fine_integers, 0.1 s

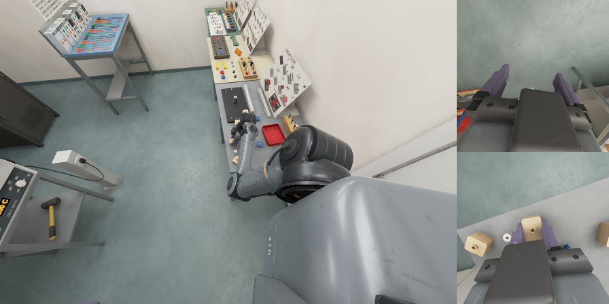R 262 -591 879, 33 8 -94, 23 -97 0, 35. L 579 275 968, 0 0 -100, 0 -100 0, 94. Base. Head -77 60. Camera 174 -65 1674, 11 -49 -87, -98 -22 0
26201,-59116,87919,-30299,-3582,-5384,3548,57923,27498,96831,-31414,1,-1,9400,0,0,0,-13501,10504

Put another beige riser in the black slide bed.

26789,-61199,90038,-30711,-1444,-5461,0,57918,27499,96865,-31416,1,-3,9400,0,5,1,-13486,10506
